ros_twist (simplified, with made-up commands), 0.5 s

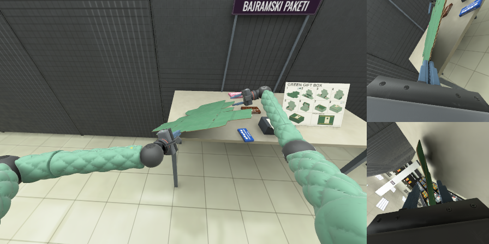R 991 -434 139, 12 92 -36, -40 -29 -87, 44. L 649 -18 172, 83 -50 -26, -43 -27 -86, 2. Base. Camera 150 -8 644, 78 -6 -63, -7 -100 0

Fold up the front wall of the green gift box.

right_twist: {linear: {x: -0.005, y: 0.100, z: -0.027}, angular: {x: 0.03, y: -0.05, z: 0.05}}
right_gripper: {position: 0.028}
left_twist: {linear: {x: 0.000, y: 0.000, z: 0.000}, angular: {x: 0.00, y: 0.00, z: 0.00}}
left_gripper: {position: 0.000}
cmd_vel: {linear: {x: 0.000, y: 0.000}, angular: {z: 0.000}}
